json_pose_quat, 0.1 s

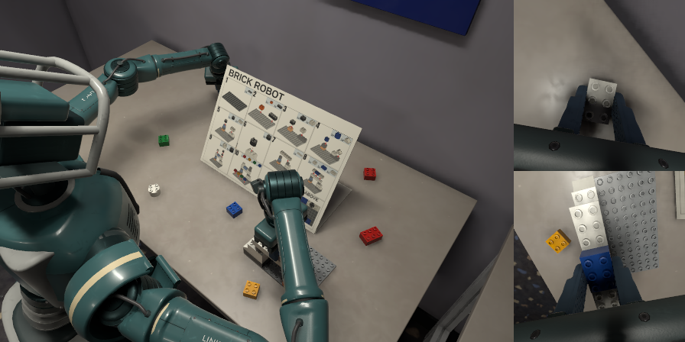R 354 -273 122, 0 -1 -100, 99 12 0, 31. L 683 384 20, 27 29 -92, 74 -67 1, 31. Base. Camera 48 -581 856, 42 52 -74, 77 -64 -2
{"right": {"position": [0.354, -0.273, 0.122], "rotation": [0.003, 0.664, 0.748, -0.001], "gripper": 0.031}, "left": {"position": [0.683, 0.384, 0.020], "rotation": [0.080, -0.895, -0.396, -0.187], "gripper": 0.031}, "base": [0.000, 0.000, 0.000]}

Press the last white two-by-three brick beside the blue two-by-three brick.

{"right": {"position": [0.354, -0.274, 0.108], "rotation": [0.002, 0.664, 0.748, -0.002], "gripper": 0.021}, "left": {"position": [0.684, 0.384, 0.020], "gripper": 0.021}}
